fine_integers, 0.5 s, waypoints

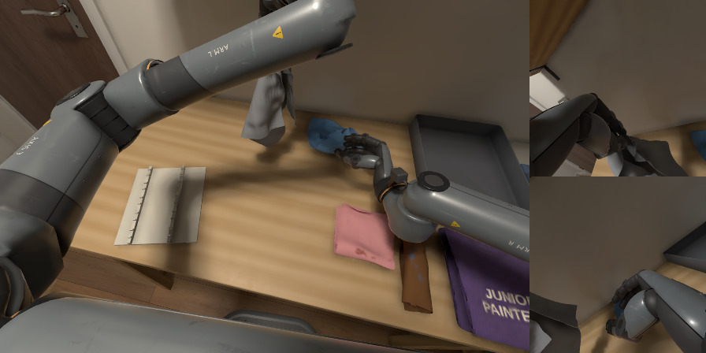R 540 -128 138, 52 81 -27, 84 -54 1, 28, tips 17 25 123, 26 69 124, 6 69 124, -15 70 121. L 604 43 347, 24 8 -97, -91 -34 -26, 0, tips 16 -35 124, 24 -51 125, 6 -50 124, -13 -48 121. Base. Head 8 55. Camera 121 11 580, 57 8 -82, 14 -99 0
54042,-12842,13777,-18617,-10287,-14213,2780,1715,2499,12341,2555,6923,12444,560,6936,12445,-1460,6968,12140,60413,4296,34710,-24003,16689,-2292,0,1612,-3530,12399,2377,-5060,12498,560,-4956,12398,-1265,-4793,12060,0,0,0,1387,9609

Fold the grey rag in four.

54049,-12699,13716,-18642,-10259,-14235,2827,1720,2468,12347,2546,6928,12441,560,6985,12443,-1496,6959,12144,60442,4194,34682,-24497,16264,-1949,0,1794,-5045,11913,2266,-4030,12156,560,-4744,12244,-1265,-4811,12050,-19,0,-7,1389,9608
